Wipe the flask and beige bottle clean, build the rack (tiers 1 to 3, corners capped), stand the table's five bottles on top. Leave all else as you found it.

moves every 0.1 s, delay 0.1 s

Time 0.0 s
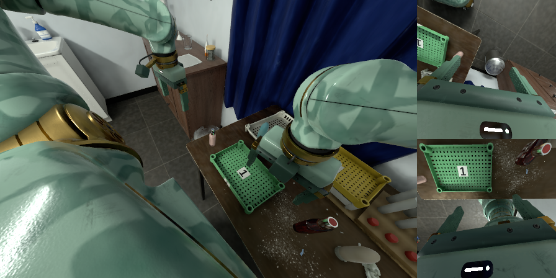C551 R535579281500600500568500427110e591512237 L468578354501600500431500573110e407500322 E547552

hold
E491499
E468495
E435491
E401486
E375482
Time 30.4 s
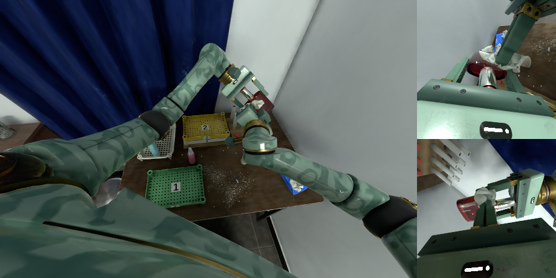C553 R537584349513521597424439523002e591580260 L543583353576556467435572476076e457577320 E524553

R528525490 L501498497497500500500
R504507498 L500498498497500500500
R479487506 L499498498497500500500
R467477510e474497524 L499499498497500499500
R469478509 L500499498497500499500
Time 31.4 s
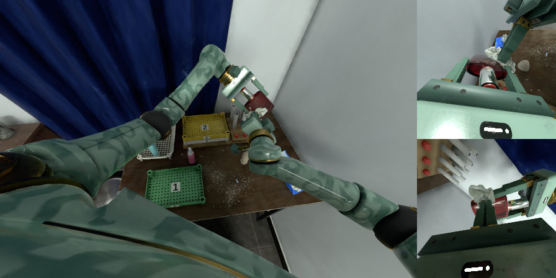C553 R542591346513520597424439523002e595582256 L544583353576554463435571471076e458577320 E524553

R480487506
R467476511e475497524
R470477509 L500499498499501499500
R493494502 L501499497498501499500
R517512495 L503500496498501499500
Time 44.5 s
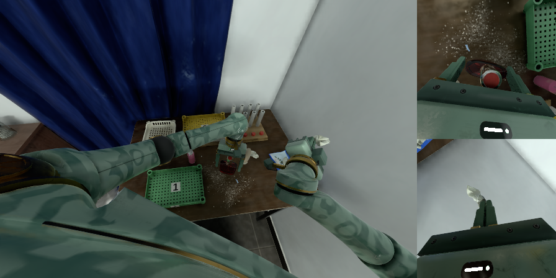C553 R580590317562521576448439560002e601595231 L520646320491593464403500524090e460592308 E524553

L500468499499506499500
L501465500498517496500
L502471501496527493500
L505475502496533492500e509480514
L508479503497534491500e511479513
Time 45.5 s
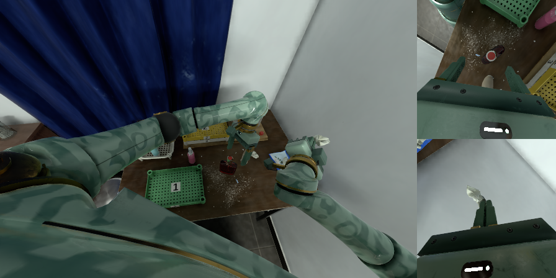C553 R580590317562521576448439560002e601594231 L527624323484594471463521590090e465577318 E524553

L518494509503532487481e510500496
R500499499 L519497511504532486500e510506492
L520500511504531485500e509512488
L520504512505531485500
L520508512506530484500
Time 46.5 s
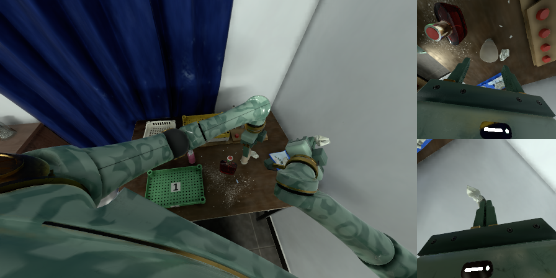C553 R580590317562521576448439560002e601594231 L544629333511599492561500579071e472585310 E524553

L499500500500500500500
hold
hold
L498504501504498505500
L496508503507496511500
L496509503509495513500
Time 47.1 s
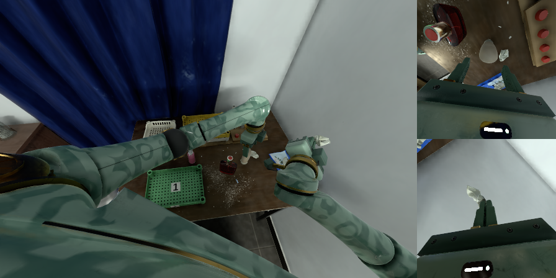C553 R580590317562521576448439560002e601594231 L543629334508599494561500580071e472585309 E524553

L496509504509495513500
L496510504509495513500
L496512504508495512500
L497524502506497508500
L499536500
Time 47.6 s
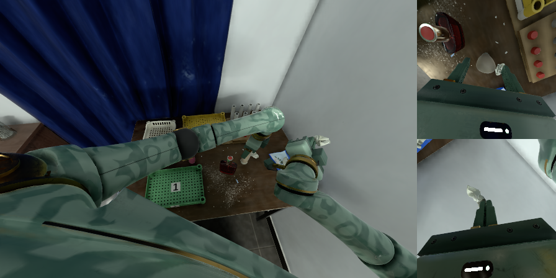C553 R580590317562521576448439560002e601595231 L541635336485598509553500585071e481582307 E524553

L499533499
L500523499
L500512500
hold
hold
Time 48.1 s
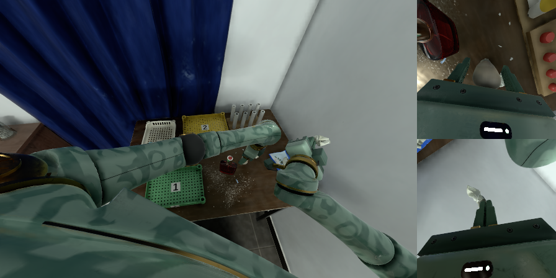C553 R580590317562521576448439560002e601594231 L541649336482598511552500585071e484582303 E524553

L500499499500500500496
hold
L500499500500500500496
hold
L500499500500500500496
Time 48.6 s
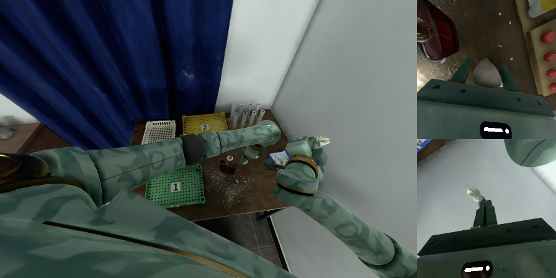C553 R580590317562521576448439560002e601594231 L541649336482598511552500585063e484583303 E524553

hold
L500500499500500499496
hold
L499500500500500500496
hold
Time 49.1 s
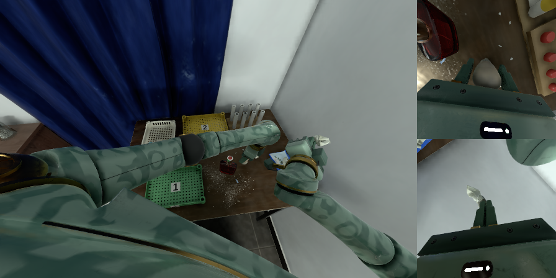C553 R580590317562521576448439560002e601594231 L541649336483598511552500585055e484583303 E524553

L500499500500500500496
hold
L500499500500500500496
hold
L500500499500500500496
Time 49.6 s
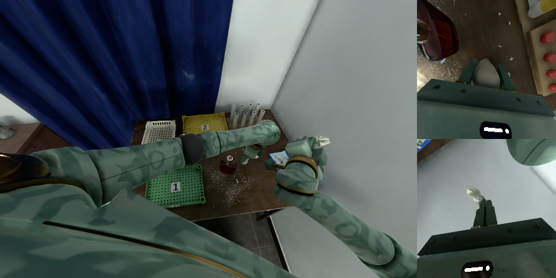C553 R580590317562521576448439560002e601594231 L541649336482598511552500585046e484583303 E524553

hold
L500500499500500500496
hold
L500499500500500500496
hold
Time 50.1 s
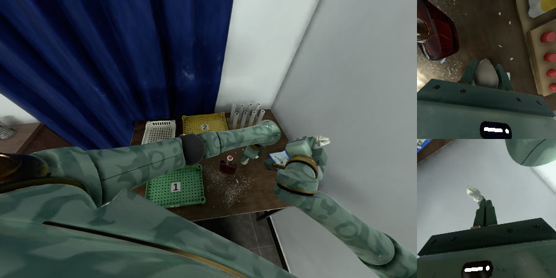C553 R580590317562521576448439560002e601594231 L541649336482598511552500585041e484583303 E524553

L500500500500500500496
hold
L500499500500500500496
R498498501 L500497500500500499505
R493492506499497501500 L500482500499503496500
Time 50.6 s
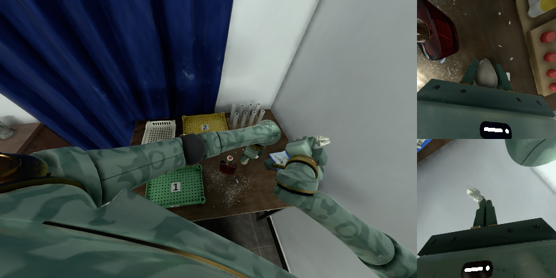C553 R580590317562521576448439560002e601594231 L541649336482598511552500585038e484582303 E524553

R484485512497493503500 L499466503497507492505
R470484521495486505500 L494455511495513486500
R456489527493480507500 L489450519494518480500
R446497526492476510500e497487526 L484452527495520475500
R441505519492474512500e500486521 L480457531496521473505
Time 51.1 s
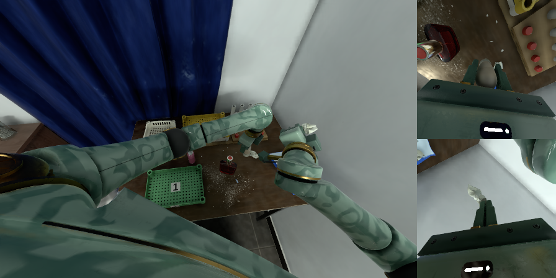C553 R568585325546530584441439554002e599592240 L539632340503600506565493575036e469585311 E524553

R439513511492473513500 L476457532498520472500
R439518505493473514500 L475456529500518473500
R440522502494475515500 L477458521501514478500
R443522503495477514500 L482464512501510485500
R454518507496483511500 L490479504501505493500
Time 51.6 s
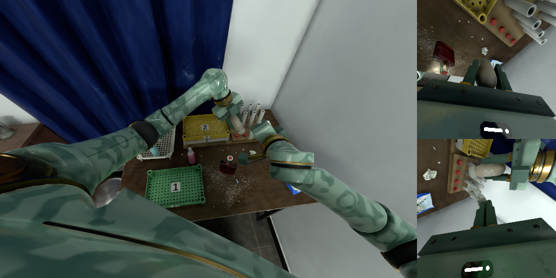C553 R537591331496546588436431534002e598587247 L528609355549587495576461551035e445585317 E524553

R465513510498489508500
R481507506499495504500
R493502502
hold
hold
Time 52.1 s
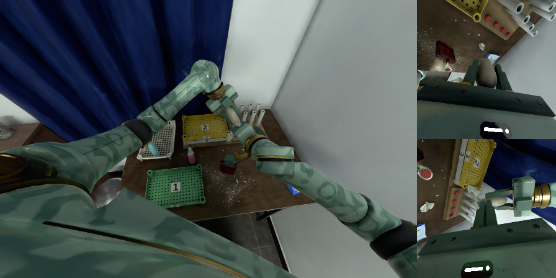C553 R522597335476548584439425526002e595587250 L525604356554584493576455548035e442584318 E524553

L500499500500500499500
hold
hold
hold
hold
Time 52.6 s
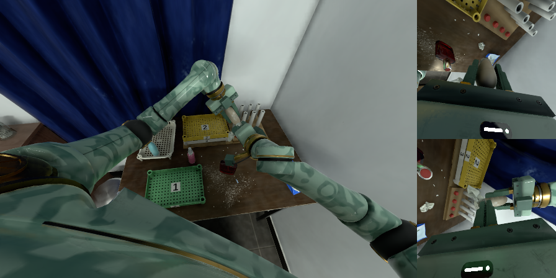C553 R522597335476548584439425526002e595587250 L525604356554584493576455548035e442584318 E524553

hold
hold
R500495515501499500500 L500499500504505499500
R501490532501498501500 L501499500507510497500
R501487540501497501500 L501499500509511496500
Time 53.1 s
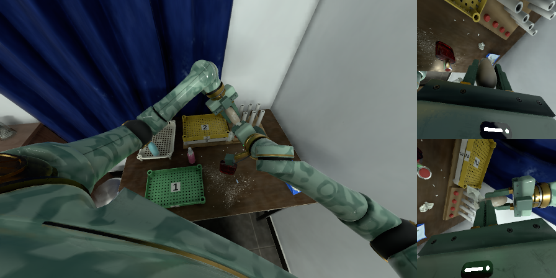C553 R522596337476548584439425525002e594586252 L525604356555584493577454545035e442584318 E524553

R500489538 L500499500509511497500
R498495529 L500499499506507498500
R496503519500499501500
R497504509
hold
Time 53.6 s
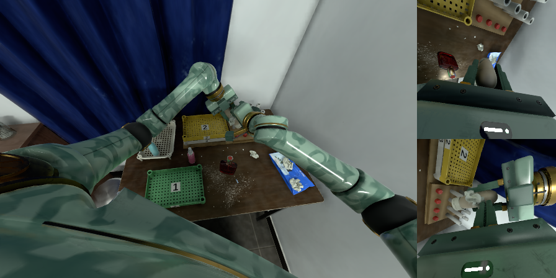C553 R521593354473547584440424523002e591579261 L525604357557582495580446528035e441586316 E524553

hold
hold
hold
R509513495
R519524490 L502497497499501499500
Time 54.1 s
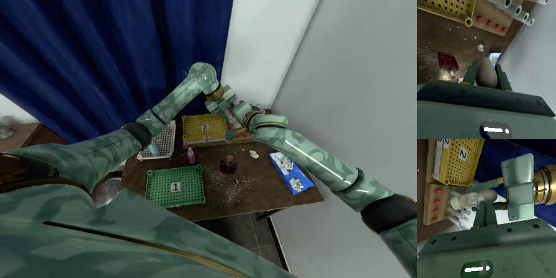C553 R521593354472547584440424523002e591579261 L525604357557582495580446528036e441586316 E524553

R520526491500500500500
R513517495
R502503499 L499499499499500500500
R493491500
R489485501 L500499499499501500500
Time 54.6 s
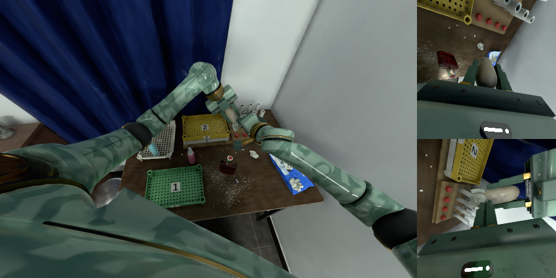C553 R528602351472547584440424523002e595582255 L525604356558581493579446527035e441585316 E524553

R490486502
R497496500 L500499499499501499500
R505508497
R510515496
R509514497 L500499499499500500500
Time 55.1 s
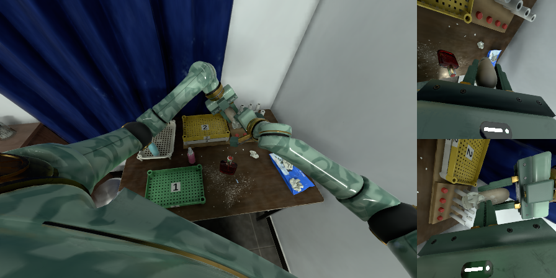C553 R526599352472547584440424523002e594582256 L526604356558581491579446527035e442585317 E524553

R502503499 L500499499
R494491501 L500499499499501500500
R488485502 L500499499499501499500
R489486502
R497496500
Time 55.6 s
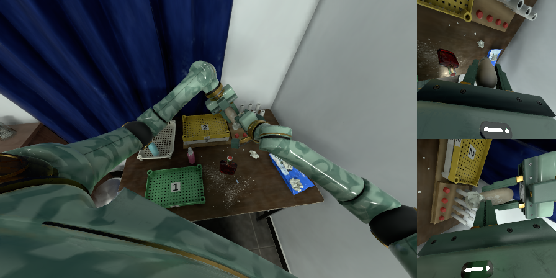C553 R526600351472547584440424523002e594582256 L526604356558581490580446527035e442585317 E524553

R506508498 L500499499499501500500
R510515497
R509514497
R502503499 L500498499498500500500
R494491500 L500498499497499500500
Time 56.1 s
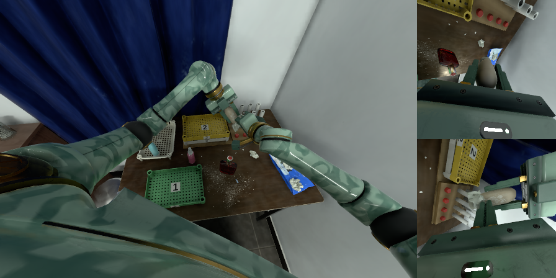C553 R527602351472547584440423523002e595583255 L525604356558580488580446527035e442585317 E524553

R488485502 L500499499497498500500
R489487502 L500500499497497500500
R496496500 L500499498497497500500
R505507498 L500499498497497500500
R510515497 L501499499497498501500
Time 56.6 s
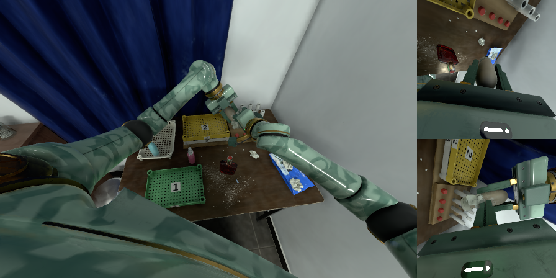C553 R524598351472547584440424523002e593581257 L526604356559580486579448533035e442584317 E524553

R509515497 L500498500496498501500
R501504499 L500498500496497500500
R493492500 L499499499497497500500
R488485501 L499499499497498500500
R488486502 L500499499497498500500
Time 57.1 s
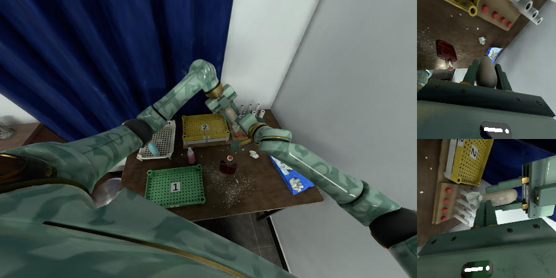C553 R526601351473547584440424523002e594583255 L525603355558580484578451540035e442583318 E524553

R495496500 L501499499497497500500
R504507497 L501499499497497500500
R509514496 L501499499497497500500
R509514497 L501498499497497500500
R501504499 L500499499497498500500
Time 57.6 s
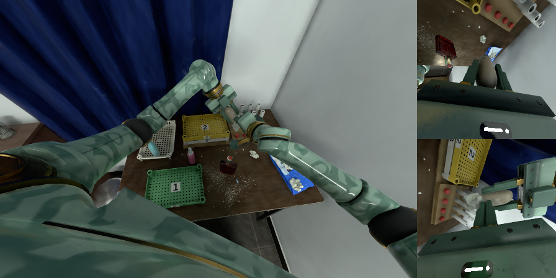C553 R526601351472547584440424522002e594583255 L526603355559579482576454546036e442583318 E524553

R493492501 L500499499497498500500
R488485502 L499499499497498500500
R489485502 L500499499496497501500
R496495500 L501499498496497501500
R505507498 L501500498497498500500
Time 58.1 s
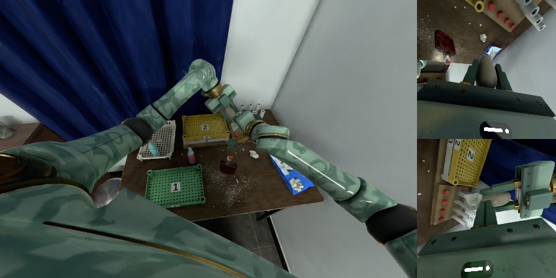C553 R524599351472547584440424523002e593582257 L526603355559578480574457552035e442582319 E524553

R510515497 L500500499497498500500
R509514498 L500498499497498500500
R501503499 L500498499497497500500
R493491501 L499499499497497500500
R484478504 L499499499497498500500
